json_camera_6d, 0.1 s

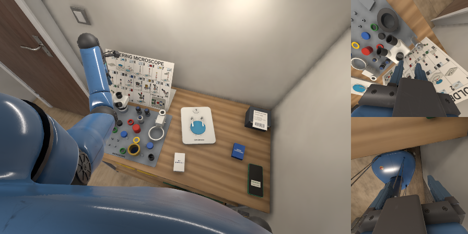R 243 439 663, 1 47 88, 95 26 -15, 94. L -353 -196 838, -2 45 89, -33 -85 42, 33. Base. Camera 854, 0 -52 -86
{"right": {"position": [0.243, 0.439, 0.663], "rotation": [0.297, -0.843, 0.449, 0.955, 0.255, -0.153], "gripper": 0.094}, "left": {"position": [-0.353, -0.196, 0.838], "rotation": [-0.945, 0.283, -0.164, -0.326, -0.849, 0.416], "gripper": 0.033}, "base": [0.000, 0.000, 0.000]}

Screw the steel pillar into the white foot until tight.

{"right": {"position": [0.243, 0.439, 0.663], "rotation": [0.297, -0.843, 0.449, 0.955, 0.255, -0.153], "gripper": 0.094}, "left": {"position": [-0.390, -0.203, 0.834], "rotation": [-0.900, 0.371, -0.228, -0.436, -0.784, 0.443], "gripper": 0.036}, "base": [0.000, 0.000, 0.000]}
